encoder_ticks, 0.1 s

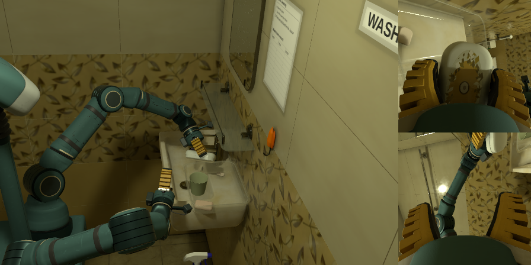R joints 9 48 30 125 115 58 -94, 477 137 178, 25 94 21, 6 20 -98, 75. L joints 30 38 4 75 40 65 123, 646 348 125, 39 -73 -56, -31 -68 67, 66. Torso joints 15. Camera 352 -1001 1092, 17 83 -53, 99 -16 5
2148,2590,2391,3466,3354,2707,976,75,2394,2482,2094,2899,2503,2789,3448,66,15

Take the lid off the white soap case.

2086,2643,2396,3403,3402,2683,953,73,2445,2471,2107,2908,2567,2882,3507,32,15
